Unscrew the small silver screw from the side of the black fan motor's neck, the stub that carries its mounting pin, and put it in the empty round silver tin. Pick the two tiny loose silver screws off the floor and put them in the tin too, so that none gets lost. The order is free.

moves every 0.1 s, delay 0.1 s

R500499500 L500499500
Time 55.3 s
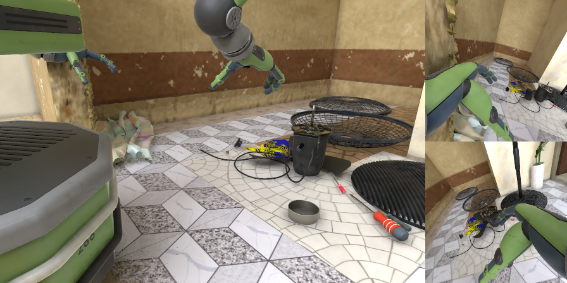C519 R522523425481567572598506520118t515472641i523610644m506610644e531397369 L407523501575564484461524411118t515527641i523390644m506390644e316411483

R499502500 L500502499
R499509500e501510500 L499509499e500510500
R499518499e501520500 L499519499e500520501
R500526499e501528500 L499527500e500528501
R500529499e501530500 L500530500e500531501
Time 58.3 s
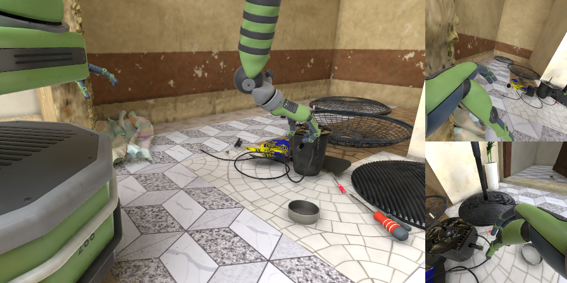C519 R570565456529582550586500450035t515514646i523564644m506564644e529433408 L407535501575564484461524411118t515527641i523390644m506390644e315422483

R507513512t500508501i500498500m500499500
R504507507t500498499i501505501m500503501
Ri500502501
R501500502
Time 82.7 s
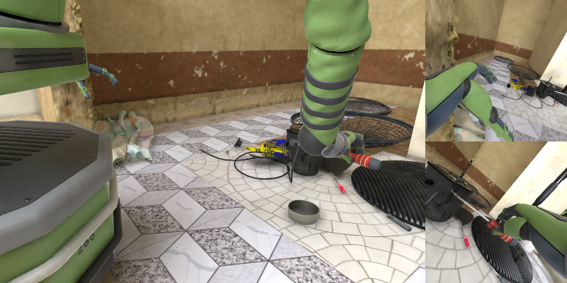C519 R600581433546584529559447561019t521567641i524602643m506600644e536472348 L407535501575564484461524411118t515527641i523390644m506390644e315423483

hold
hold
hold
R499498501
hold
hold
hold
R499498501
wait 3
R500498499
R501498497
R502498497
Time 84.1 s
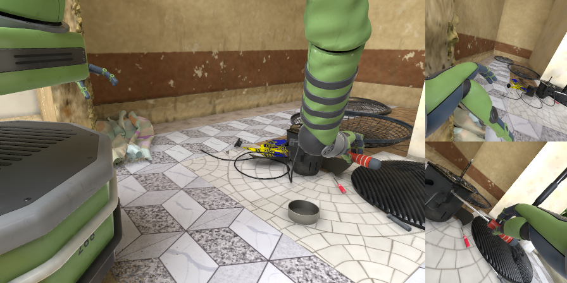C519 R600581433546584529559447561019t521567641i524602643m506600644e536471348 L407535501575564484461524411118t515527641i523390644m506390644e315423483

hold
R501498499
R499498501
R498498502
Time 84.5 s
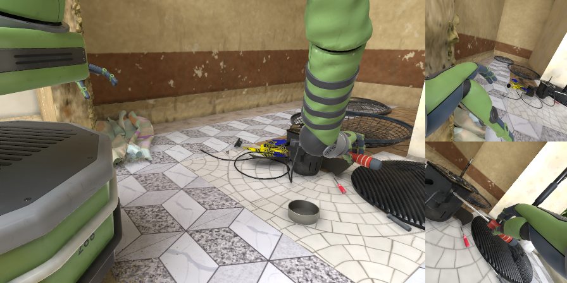C519 R601581432545584529559447562019t521567641i524602643m506600644e536471348 L407535501575564484461524411118t515527641i523390644m506390644e315423483

hold
R498498502
hold
hold
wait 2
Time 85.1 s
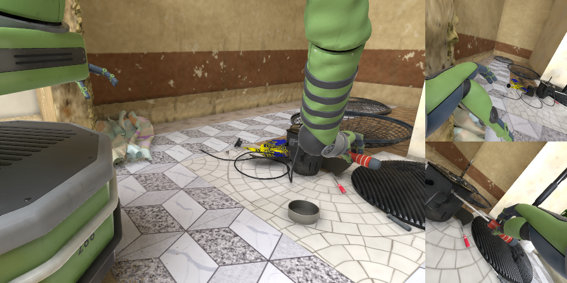C519 R600581433546584529559447561019t521567641i524602643m506600644e536471348 L407535501575564484461524411118t515527641i523390644m506390644e315423483

R501499499
R502499498
R502499497
hold
R500498499
R499498501
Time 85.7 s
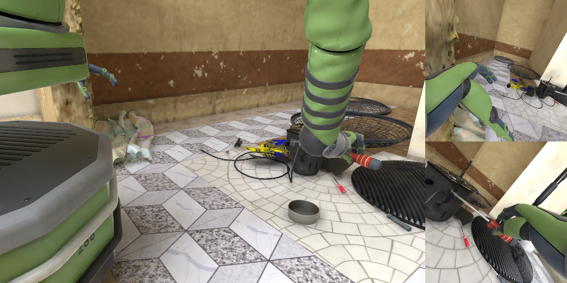C519 R601581432545584529559447562019t521567641i524602643m506600644e536471348 L407535501575564484461524411118t515527641i523390644m506390644e315423483

R498498502
R498498502
R498498502
hold
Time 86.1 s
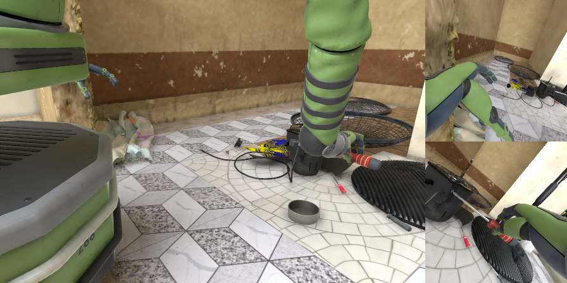C519 R600581432546584529559447562019t521567641i524602643m506600644e536471349 L407535501575564484461524411118t515527641i523390644m506390644e315423483

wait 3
R501498499
R502498498
R502498497
hold
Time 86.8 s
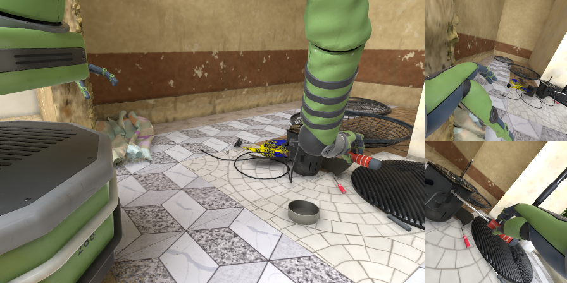C519 R600581432545584529559447561019t521567641i524602643m506600644e536471349 L407535501575564484461524411118t515527641i523390644m506390644e315423483

R500498499
R499498501
R499498502
R498498502
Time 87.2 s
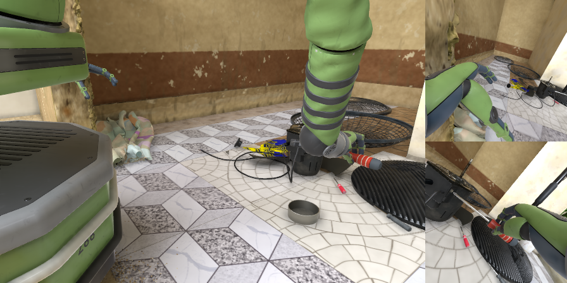C519 R601581432546584529559447562019t521567641i524602643m506600644e536471348 L407535501575564484461524411118t515527641i523390644m506390644e315423483

R498498502
hold
hold
hold
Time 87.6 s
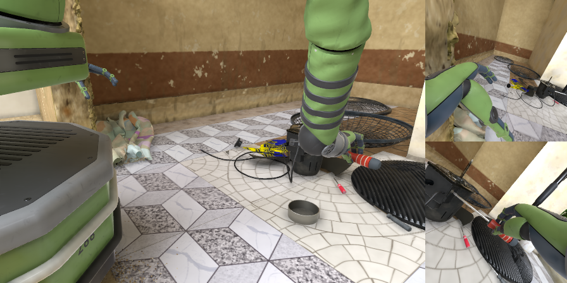C519 R600581433546584529559447561019t521567641i524602643m506600644e536471349 L407535501575564484461524411118t515527641i523390644m506390644e315423483

hold
R500498499
R501498497
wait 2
R500498499
R499498500
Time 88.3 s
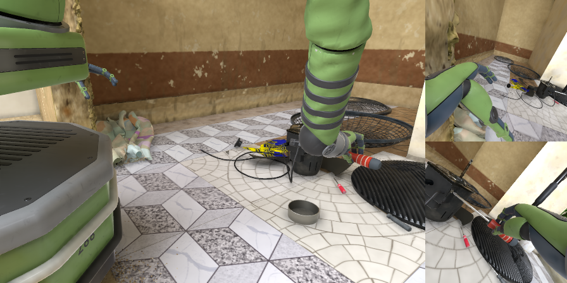C519 R600581432545584529559447561019t521567641i524602643m506600644e536471348 L407535501575564484461524411118t515527641i523390644m506390644e315423483

R498498501
R498498502
hold
R499498502
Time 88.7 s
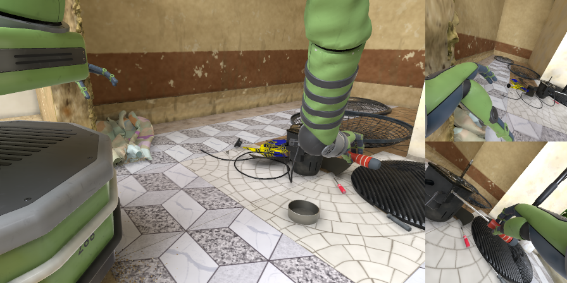C519 R600581432546584529559447562019t521567641i524602643m506600644e536471349 L407535501575564484461524411118t515527641i523390644m506390644e315423483

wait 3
R501498499
R502498498
R502498497
hold
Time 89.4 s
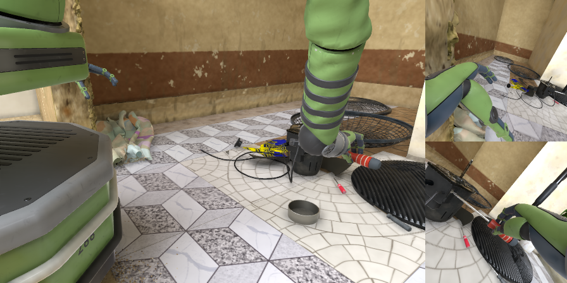C519 R600581432545584529559447561019t521567641i524602643m506600644e536471349 L407535501575564484461524411118t515527641i523390644m506390644e315423483

R500499499
R499499501
R498499502
R498498502
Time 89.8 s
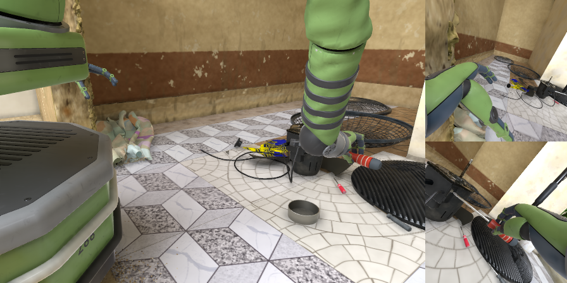C519 R600581432546584529559447562019t521567641i524602643m506600644e536471349 L407535501575564484461524411118t515527641i523390644m506390644e315423483

R498498502
hold
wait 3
R501498499
R502498498
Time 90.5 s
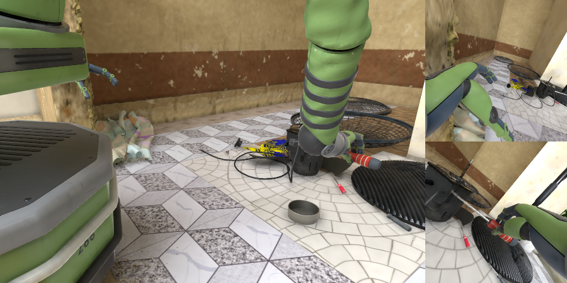C519 R600581432546584529559447561019t521567641i524602643m506600644e536471349 L407535501575564484461524411118t515527641i523390644m506390644e315423483

R502498497
hold
R500498499
R499498501
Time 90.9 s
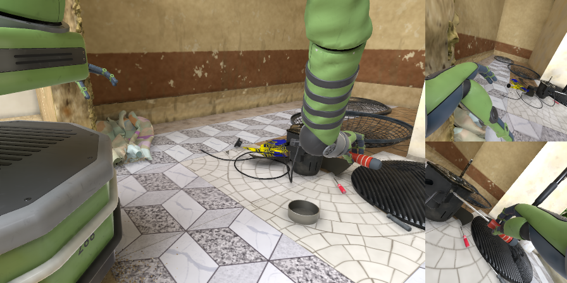C519 R601581432545584529559447561019t521567641i524602643m506600644e536471349 L407535501575564484461524411118t515527641i523390644m506390644e315423483

R498498502
R498498502
R498498502
hold
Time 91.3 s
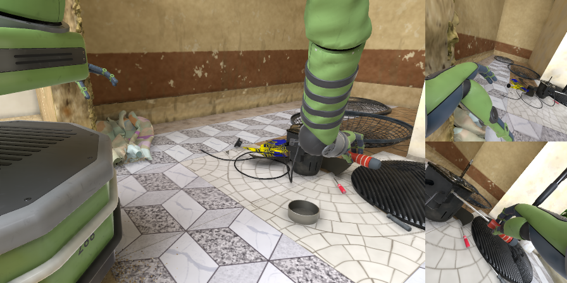C519 R600581432546584529559447562019t521567641i524602643m506600644e536471349 L407535501575564484461524411118t515527641i523390644m506390644e315423483

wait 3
R501498499
R503499498
hold
hold
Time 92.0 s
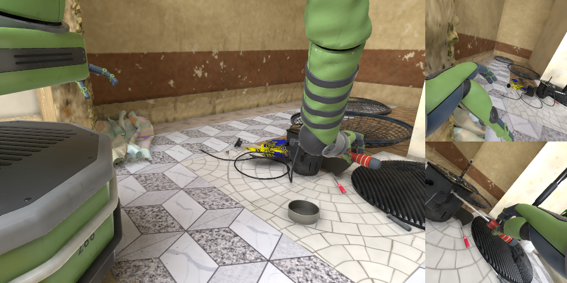C519 R600581432545584529559447561019t521567641i524602643m506600644e536471349 L407535501575564484461524411118t515527641i523390644m506390644e315423483

R500498500
R499498501
R498498502
R498498502
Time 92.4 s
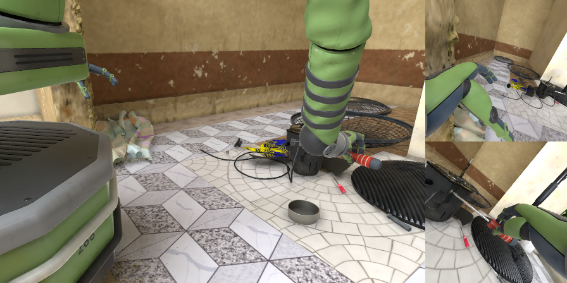C519 R601581432545584529559447562019t521567641i524602643m506600644e536471349 L407535501575564484461524411118t515527641i523390644m506390644e315423483

hold
hold
R499498501
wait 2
R500495501496500505500
R500493501492500511500
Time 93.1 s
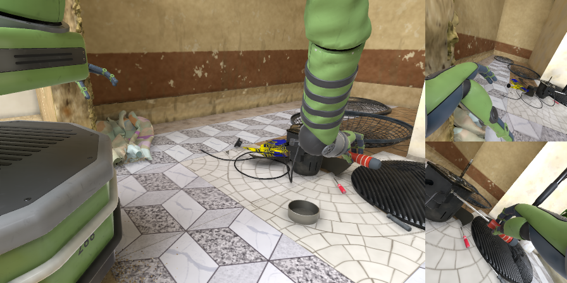C519 R600581433546584529559447561019t521567641i524602643m506600644e536471349 L407535501575564484461524411118t515527641i523390644m506390644e315423483

R500489501489499516500
R500488501487499518500
R501487501486499519500
R501487502486500519500
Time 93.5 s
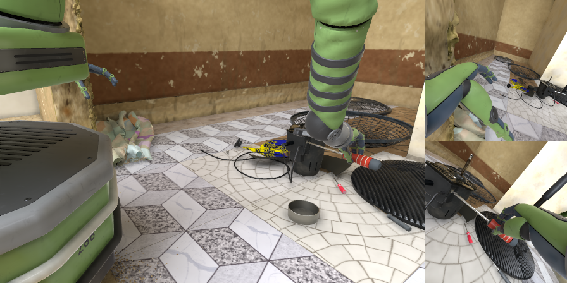C519 R600580432534592521565461566019t521567641i523602643m506600644e538462353 L407535501575564484461524411118t515527641i523390644m506390644e315423483

R502487502486500519500
R502487503486500519500
R503487503486500519500
R504487504486500519500
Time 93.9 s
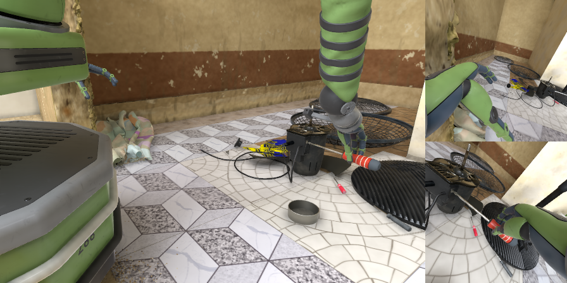C519 R599578432514599507570485570019t521567641i523602643m506600645e540450365 L407535501575564484461524411118t515527641i523390644m506390644e315423483

R505487504486500519500
R506487505486500519500
R506487505486500519500
R506488505487500518500
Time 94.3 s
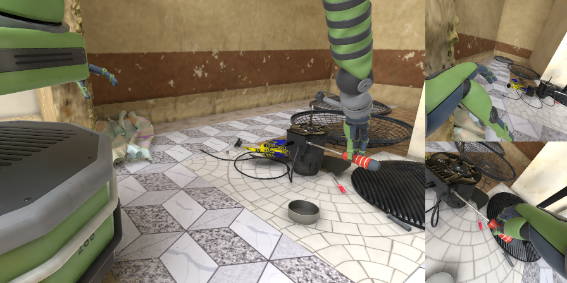C519 R599575432494600493571510570019t521567641i523602643m506600645e539443380 L407535501575564484461524411118t515527641i523390644m506390644e315423483

R504490504490500513500
hold
hold
hold
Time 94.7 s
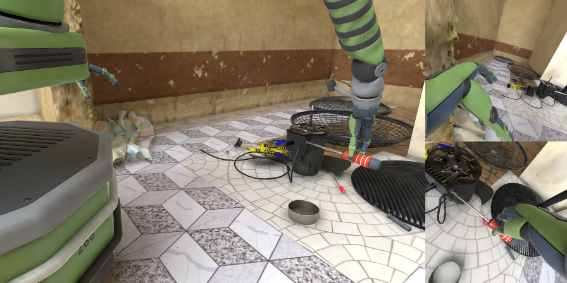C519 R600572433478596482568529568019t521567641i523602643m506600645e537446391 L407535501575564484461524411118t515527641i523390644m506390644e315423483

hold
hold
R500498499
R500498497
R499500494504499495500
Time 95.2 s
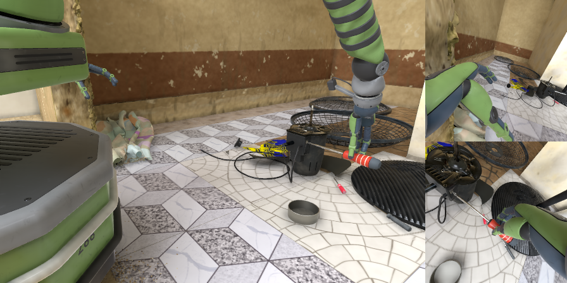C519 R600572433477595481568530567019t521567641i523602643m506600645e536446392 L407535501575564484461524411118t515527641i523390644m506390644e315423483

R497502493508499489500
R496505492512500484500
R494506495513500482500
R495506496514500481500
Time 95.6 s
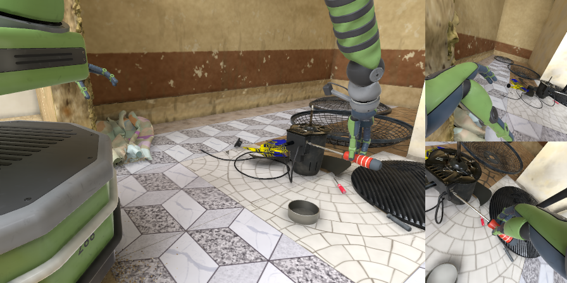C519 R600574431488598488570517570019t521567641i524602643m506600645e538443386 L407535501575564484461524411118t515527641i523390644m506390644e315423483

R495506497514500481500
R496506497514500480500
R496506497514500480500e502533439
R497506498515500480500
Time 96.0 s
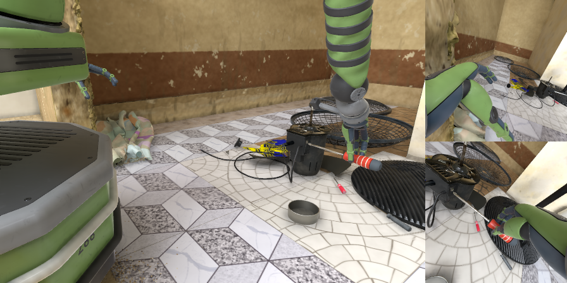C519 R599576431508600502571493570019t521567641i524602643m506600645e540446370 L407535501575564484461524411118t515527641i523390644m506390644e315423483

R497507498515500481500
R498507498515500481500
R499507498515500481500
R499507499515500480500
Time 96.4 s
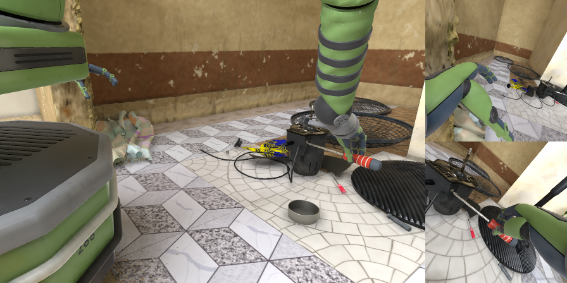C519 R600579431527595516567469568019t521567641i524602643m506600645e539458353 L407535501575564484461524411118t515527641i523390644m506390644e315423483

R499507499514500481500
R499505500511500486500
R499502501
R499500502503500496500
